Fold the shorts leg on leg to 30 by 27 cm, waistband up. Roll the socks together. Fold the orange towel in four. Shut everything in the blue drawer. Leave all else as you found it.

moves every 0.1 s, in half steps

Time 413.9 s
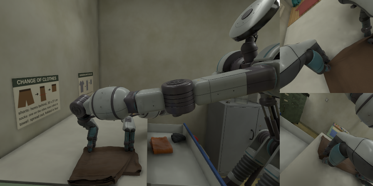C509 R492605444501596474502474404007t520538654i530564655m506567655e576575546 L440605442501597475503475403006t522463654i530438655m506436655e538524394

Rt505537486i498477490m501489493 Lt504462486i498524489m501510494
Rt505539483i498475488m501487493 Lt504460484i498525488m501512494
Rt505539484 Lt504461484
R500500500 L499500498t504461484m501512494
R499490498m501487494 L499490496502502499500t504460484
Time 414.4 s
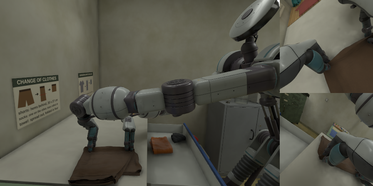C509 R492605444501597474502474404003t520541654i530562655m506566654e576575546 L440605442501597475503475403003t522461654i530438655m506437654e538524393

R499480496i498476488 L498478492
R500472492502500499500t505539484e487484504 L497470490m501512494
R499466490m501487494 L498466488502500501500t504460483
R500462487i498475488 L500462485m501512493
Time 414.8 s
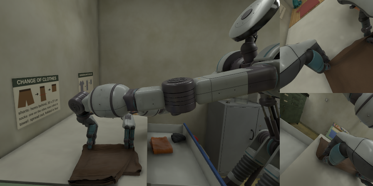C509 R491600442501597475502475403002t520541654i530562655m506566655e574572546 L440600440501597476502476403002t522460654i530438655m506438655e538522390

R502462485498500501500 L499460484504500501500
R501458481t505540483m501486493 L501458481
R499454477498500499500 L499456475504500499500
R502450472 L500450473504500499500
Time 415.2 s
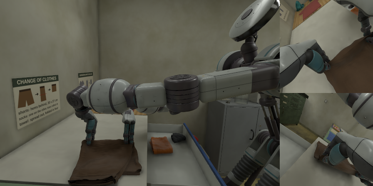C509 R491592439501596474502474404002t520541654i530561655m504564654e571570545 L440592437500598478502478402002t522460654i530438655m506438654e539518384

R503456476 L501454475
R502474487t506541483 L502472485
R501490496498500501500
L498500501500500500500
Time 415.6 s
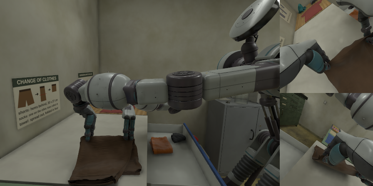C509 R492586435501596473502473404002t520541654i530562655m504564654e569568543 L441586433501598479502479402002t522460654i530438655m506438654e539516380

hold
hold
hold
hold
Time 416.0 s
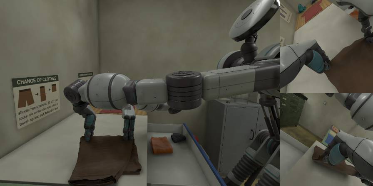C509 R492586435501596473502472404002t520541654i530562655m504564654e570568543 L440586433501598479502479402002t522460654i530438655m506438654e539516380

hold
hold
hold
hold
L500500500
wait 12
R500470487 L500468485502500501500
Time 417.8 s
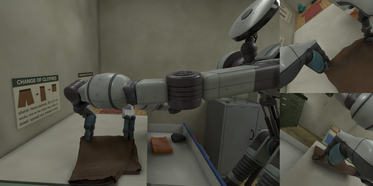C509 R492586435501596473502472404002t520541654i530562655m504564654e570568543 L440586433501598479502479402002t522460654i530438655m506438654e539516380

R500438473498500501500 L500436471506500500500
R501416462496500501500 L498414459507500502500
R504422463 L503422462508500500500
R504428470498500499500 L502428466506500500500
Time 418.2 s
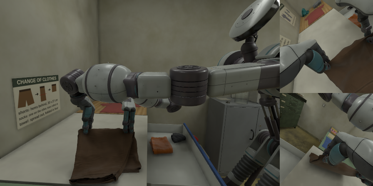C509 R492572429501596471502471404002t520541654i530562655m504564654e565564539 L440572427500599483502483401002t522460654i530438655m506438654e540510372

R503428474496500499500 L500426471506500500500
R505430474 L503428474506500500500
R507430475498502501500e478468490 L505428474506500498500
R509428474 L509426474504502499500
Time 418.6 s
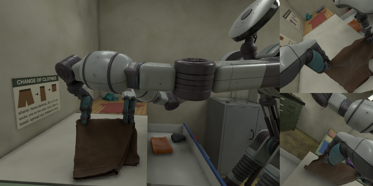C509 R492558424501595469502469405002t520541654i530562655m504564654e560558536 L441558422500599488502488401002t522460654i530438655m506438654e542505367

R513428475498502501500 L512426476504502501500
R516432476 L514430477506502500500
R517440478 L517438480
R520450482498502501500 L519450486506500498500
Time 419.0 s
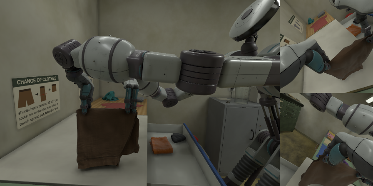C509 R495545419500595469501469405002t520541654i530562655m504564654e557552534 L444545418500600491501491400002t522460654i530438655m506438654e544500361

R523460487 L522458489
R531472493 L531470493504502501500
R540478494 L540478494
R555484494498502499500 L555484496504502499500e527500444
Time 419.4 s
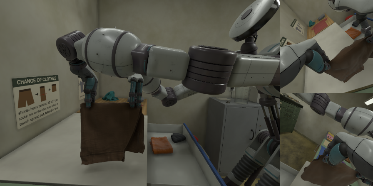C509 R500538417500595468500468405002t520541654i530562655m504564654e556551534 L449538416499600493501493400002t522460654i530438655m506438654e547498353

R567486493 L566486497504502499500e535498435
R577488494 L577486494
R584490494500502500500 L584488496502502499500
R588492493 L588490495504504499500
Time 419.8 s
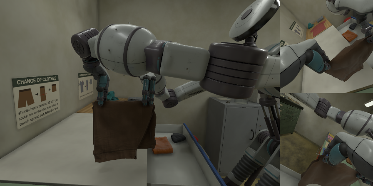C509 R515536415499594467499467406002t520541654i530562655m504564654e559555537 L464536415499600494500494400002t522460654i530438655m506438654e555498339

R588494493500502500500 L587492497
R582494494498502499500 L582494494
R576496496 L576496496503502497500
R570500498 L570498498
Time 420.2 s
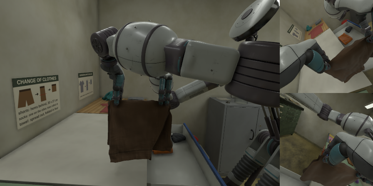C509 R531535414498594466497466406002t520541654i530562655m504564654e563559540 L480534415499600496498496400002t522460654i530438655m506438654e565500328

R566500497 L566500499504502499500
R563500496502502499500 L562500498
R561500496 L561500496502502499500
R561500496 L561498496
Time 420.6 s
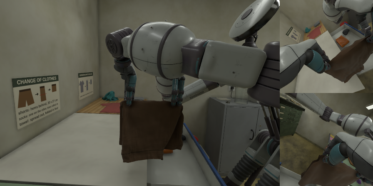C509 R544535413498594466496466406002t520541654i530562655m504564654e564562542 L493534414499600497497497400002t522460654i530438655m506438654e572501320

R560500497 L560500497501502498500
R560500497499500498500 L558502497
R557502496 L558502499502502499500
R557504496500502500500 L556502498502502499500e535496471
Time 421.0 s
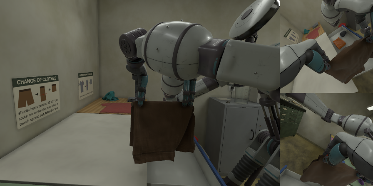C509 R556535412498594466496466406002t520541654i530562655m504564654e566564542 L505534414499600498496498400002t522460654i530438655m506438654e579501314

R557502496 L556502498e534494473
R555502496 L554504499
R553502497 L554504499504502499500
R551506497499502498500 L552506499
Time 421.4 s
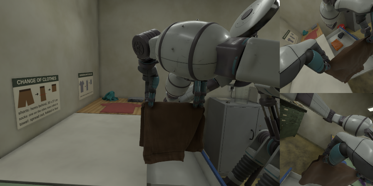C509 R567535412498594466495466406002t520541654i530562655m504564654e567566541 L516535414499600499495499400002t522460654i530437655m506438654e586501309

R549506498 L549506498
R549506498 L548506498
R546506499 L544506500502502499500
R529504500 L529504500
